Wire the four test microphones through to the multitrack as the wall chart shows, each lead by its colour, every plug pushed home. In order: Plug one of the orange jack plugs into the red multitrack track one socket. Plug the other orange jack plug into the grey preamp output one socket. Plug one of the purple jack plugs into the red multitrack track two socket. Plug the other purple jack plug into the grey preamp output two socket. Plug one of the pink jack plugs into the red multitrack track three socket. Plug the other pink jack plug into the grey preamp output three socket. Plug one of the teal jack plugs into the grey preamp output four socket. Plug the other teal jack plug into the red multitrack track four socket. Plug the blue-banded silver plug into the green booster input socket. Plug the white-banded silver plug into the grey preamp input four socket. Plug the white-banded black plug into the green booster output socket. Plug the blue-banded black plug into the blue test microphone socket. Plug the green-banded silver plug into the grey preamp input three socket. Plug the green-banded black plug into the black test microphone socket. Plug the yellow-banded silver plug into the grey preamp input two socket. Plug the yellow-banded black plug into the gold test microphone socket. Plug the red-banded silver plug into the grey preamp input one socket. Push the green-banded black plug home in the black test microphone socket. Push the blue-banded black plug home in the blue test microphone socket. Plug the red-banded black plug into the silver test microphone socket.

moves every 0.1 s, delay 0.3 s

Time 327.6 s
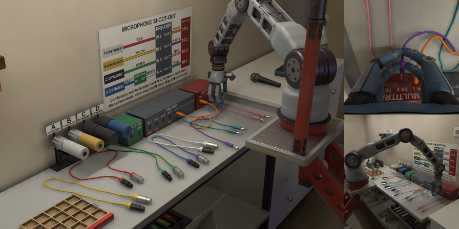C524 R555705745502600491442494419000t519496647i518508647m482513646r482490646e577578687

R496500503
R497500502
R498500502
hold
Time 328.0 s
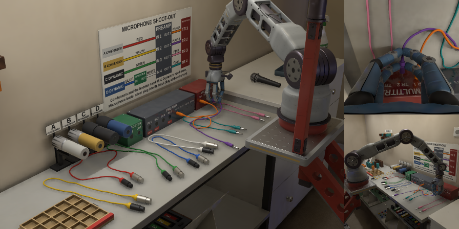C524 R552705747502600491441494419000t519496647i518508647m482513646r482490646e576580688

hold
R497499502
R495499504
R492499506
R491500507
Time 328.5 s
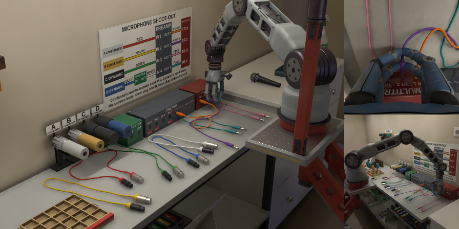C524 R552705748502600491441494419000t519496647i518508647m482513646r482490646e576580688

R490500508
R488499510
R489498508
R492499506
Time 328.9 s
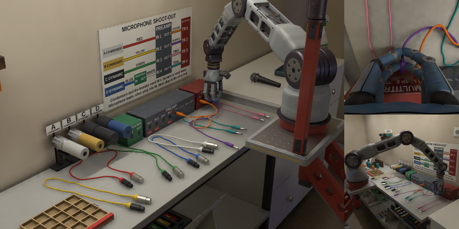C524 R551705749503599490441494419000t519496647i518508647m482513646r482490646e575582688

R493499506
hold
hold
R496499503
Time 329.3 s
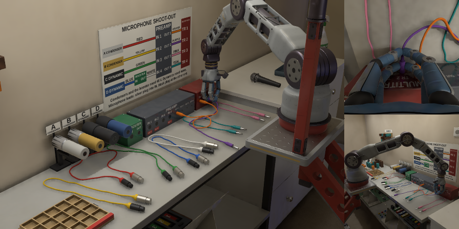C524 R548705751503599490441493419000t519496647i518508647m482513646r482490646e574584688

R498499501
R500499500
R502499499
hold
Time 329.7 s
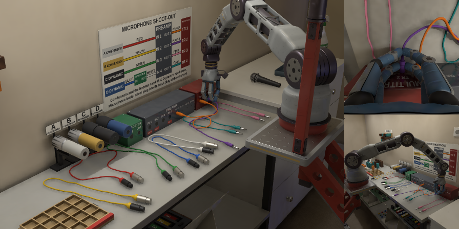C524 R548705751503599490441494419000t519496647i518508647m482513646r482489646e574584688

R501500499
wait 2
Rt500517490i500475486m500477489r500521489
Rt500504495i500489493m500488495r500510495
Rt500490498i500506498m500502499r500496499
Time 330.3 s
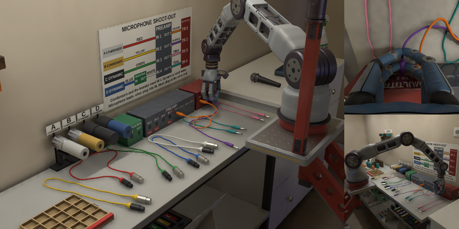C524 R548705750502600491442494419000t519496647i518508647m482513646r482489646e574583688

Rt500485500i500512500m500507501r500491501
Rt500485501i500514501m500508501r500491501
Rt500492501i500509501
Rt500498500i500503500m500502500r500498500
hold
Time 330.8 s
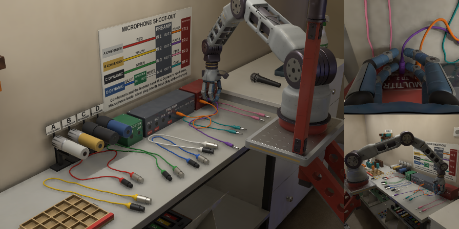C524 R549705750502600491442494419020t519482647i518517646m482518647r482482646e575583688

R500497500r500501500
R501493499
R502487498
R503481498
R503478495500504500500
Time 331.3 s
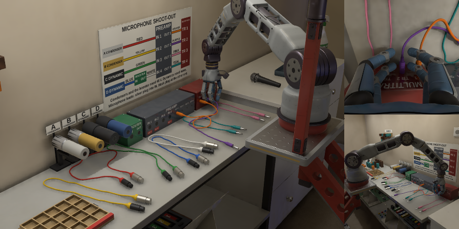C524 R549704750502600491442494419025t519479647i518520647m482520647r482480646e575582688

R503479490500509500500
R503484481500518500500
R503491470501530500500
R502496460501541499500
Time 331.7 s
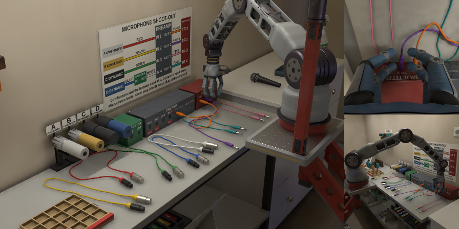C524 R550697749502600491440494420025t519479647i518520647m482520647r482480646e576576686

R502499454501548499500
R503499451501551499500
R503499450501552499500
R502499449501553499500
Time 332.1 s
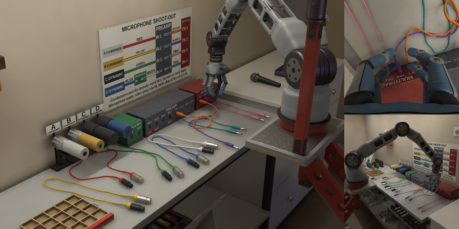C524 R551693738499600492413495450025t519479647i518520647m482520647r482480646e577564680

R503500449500553499500
R503500450500553499500
R502500450500553498500
R502499451500552498500
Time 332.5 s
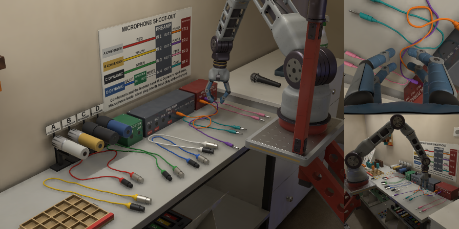C524 R552693714495600497405496532025t519479647i518520647m482520647r482480646e576549669

R502499454500549498500
R502500456499547498500
R502500455499548499500
R502500453499550499500
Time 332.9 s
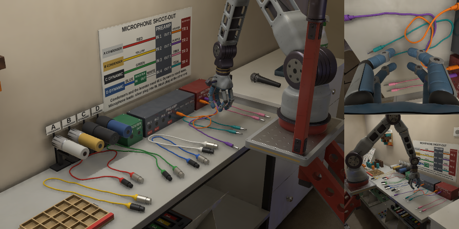C524 R553693694497600501453497588025t519479647i518520647m482520647r482480646e573542661

R502499452499551499500
R502501454498549500500
R502503461498542500500
R502507470499533499500
